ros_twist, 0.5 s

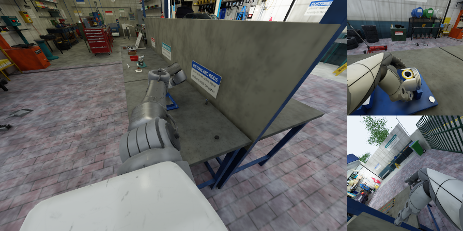R 582 38 498, 32 92 -22, 93 -35 -11, 104, tips 9 -10 133, 25 112 135, 7 113 135, -11 113 131. L 271 975 51, -9 59 -80, 100 7 -6, 65, tips 12 -12 134, 26 -93 135, 8 -93 136, -11 -46 60. Base. Head 71 40. Camera 81 83 536, 24 72 -65, 95 -32 0

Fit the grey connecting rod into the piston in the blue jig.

right_twist: {linear: {x: 0.000, y: 0.000, z: 0.000}, angular: {x: 0.00, y: 0.00, z: 0.00}}
right_gripper: {position: 0.104}
right_thumb: {thumb_x: 0.000, thumb_y: 0.000, thumb_z: 0.000}
right_index: {index_x: 0.000, index_y: 0.000, index_z: 0.000}
right_middle: {middle_x: 0.000, middle_y: 0.000, middle_z: 0.000}
right_ring: {ring_x: 0.000, ring_y: 0.000, ring_z: 0.000}
left_twist: {linear: {x: 0.003, y: -0.018, z: 0.026}, angular: {x: 0.00, y: 0.00, z: 0.00}}
left_gripper: {position: 0.088}
left_thumb: {thumb_x: -0.005, thumb_y: 0.023, thumb_z: 0.000}
left_index: {index_x: 0.000, index_y: -0.029, index_z: 0.000}
left_middle: {middle_x: -0.002, middle_y: -0.026, middle_z: 0.001}
left_ring: {ring_x: 0.000, ring_y: 0.003, ring_z: 0.016}
cmd_vel: {linear: {x: 0.000, y: 0.000}, angular: {z: 0.000}}
head: {pan: 0.00, tilt: 0.00}
